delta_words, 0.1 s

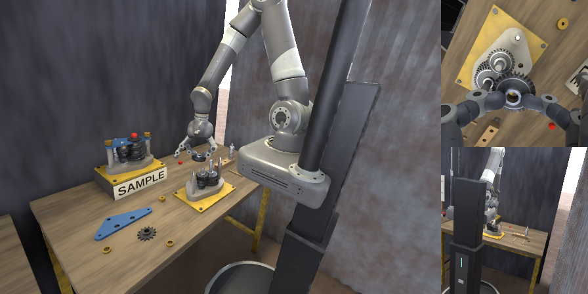R -66 394 847, -1 100 0, -99 -1 14, 20, tips 0 -24 158, 30 99 175, 0 19 160, -30 104 173. Base. Camera 589, 3 37 93, 100 -9 0

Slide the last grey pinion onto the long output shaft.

R right 42 up 17 away 10 cw 11 close 15t500517490i500500500m500476484r500504497 B500500500
